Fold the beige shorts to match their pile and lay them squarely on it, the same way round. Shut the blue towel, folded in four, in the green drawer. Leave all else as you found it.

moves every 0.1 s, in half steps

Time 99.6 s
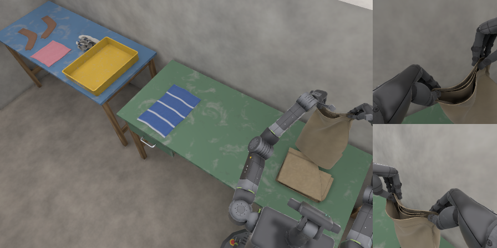C556 R691777442464585538532473591000t517537625i522551626m505547626r488547622l473548610e691791339 L660779459537593506446527420000t515463624i521450626m504454625r487454622l472451609e576791403

R516508531 L519510529498500502500
R516508531 L516510531
R515508529498500500500 L515510527500500500500
R513510521 L513510523498498500500
R505512510 L509510515
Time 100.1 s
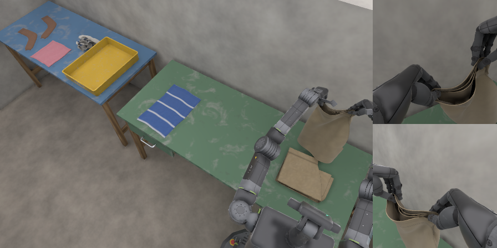C556 R695780449463586536533475591000t517537625i522551626m505547626r488547622l473548610e684782343 L664783466536593504446524419000t515463624i521450626m504454625r487454622l472451609e582784399

R500514500 L504512506
R495514488 L496514494
R489514477 L489516483
R483516471498500500500 L483516473
R482516467 L480518467
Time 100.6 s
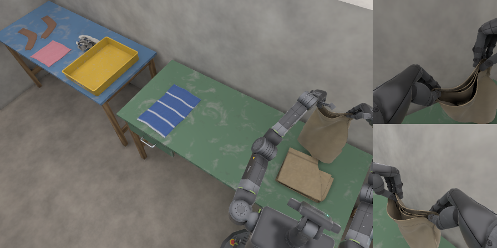C556 R693784446464586536533475591000t517537625i522551626m505547626r488547622l473548610e688790342 L664786464536593504447525419000t515463624i521450626m504454625r487454622l472451609e580790401

R480518467 L480518467
R482518467 L480518467
R482518467 L482518467
R482516467 L482518467
R482516467e521532479 L482516469
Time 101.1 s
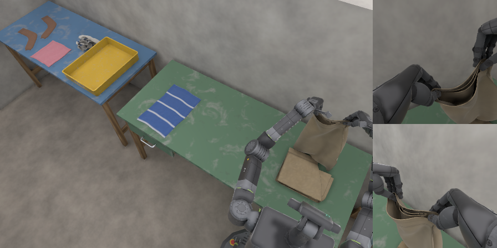C556 R689789439464586536533476591000t517537625i522550626m505547626r488547622l473548610e694802337 L659791456536593505447525419000t515463624i521450626m504454625r487454622l472451609e574801405

R482516467 L482516469
R482516467 L480516469e474522509
R482516467 L482518467e474524507
R480516467 L480516467
R480516467 L482518467
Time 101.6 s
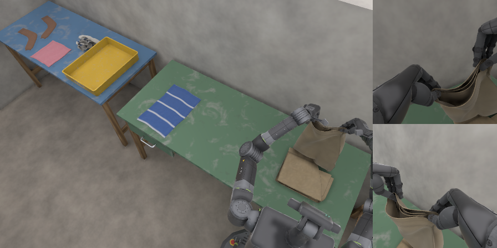C556 R684794430464586536533476591000t517537625i522550626m505547626r488547622l473548610e699810332 L654796448536593505447525419000t515463624i521450626m504454625r487454622l472451609e567808406

R482516467 L482516469
R482516469 L482516467
R482514469 L480516467
R482516467 L480516469
R482516467 L480516469
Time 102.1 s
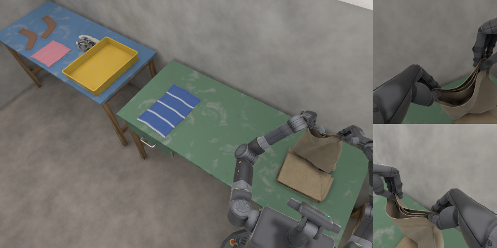C556 R680798423464586536533476591000t517537625i522550626m505547626r488547622l473548610e701816328 L650801441536593504447525419000t515463624i521450626m504454625r487454622l472451609e562815406

R482516467 L482516469
R480514467 L482516467
R482514467 L482518467
R482516467 L482516467
R482516467 L482516467
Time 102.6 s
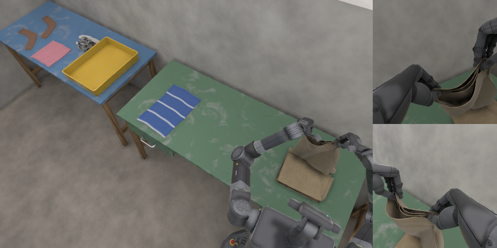C556 R676802415464586536533476591000t517537625i522550626m505547626r488547622l473548610e703822323 L646805433536593505447525419000t515463624i521450626m504454625r487454622l472451609e558820406

R482516467 L482516467
R482516467 L482516467
R480516469 L482516469
R482514469 L481516471
R483512471 L483514473
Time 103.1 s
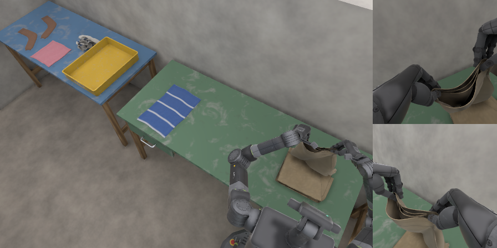C556 R672807408464586536533476591000t517537625i522550626m505547626r488547622l473548610e705827318 L642810426536593504447525419000t515463624i521450626m504454625r487454622l472451609e554825405

R485510475 L485512473
R487510479 L487508477
R491506484 L489508483
R495504490
L496500496500502502500
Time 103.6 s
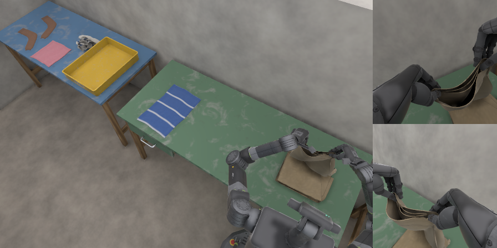C556 R670809404464586536533476591000t517537625i522550626m505547626r488547622l473548610e705830315 L640812422536593504447525419000t515463624i521450626m504454625r487454622l472451609e552828404

hold
hold
hold
R498496496
hold
hold
R498498498
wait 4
R496498492 L496498492
R493498486 L493498486
